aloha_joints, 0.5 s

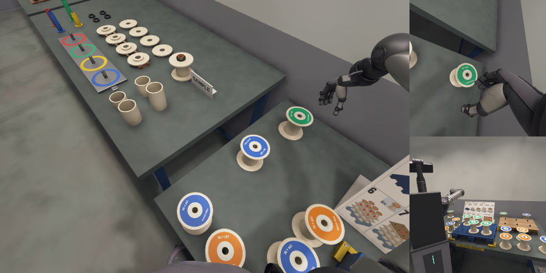R joints 121 59 57 74 -75 -70 1, 548 -349 218, -31 -8 -95, 94 15 -32, 51, tips 13 7 105, 18 71 105, 3 71 105, -10 71 102. Torso joints 713. Base. Camera 123 3 635, 57 4 -82, 7 -100 0
[2.106, 1.027, 0.994, 1.288, -1.317, -1.223, 0.018, 0.63, 0.013, 0.007, 0.105, 0.018, 0.071, 0.105, 0.003, 0.071, 0.105, -0.010, 0.071, 0.102, 0.713, 0.000, 0.000, 0.000]

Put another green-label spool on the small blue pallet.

[1.809, 0.667, 1.009, 0.773, -1.258, -1.079, 0.283, 0.63, 0.013, 0.007, 0.104, 0.018, 0.071, 0.105, 0.003, 0.071, 0.105, -0.010, 0.071, 0.102, 0.713, 0.000, 0.000, 0.000]
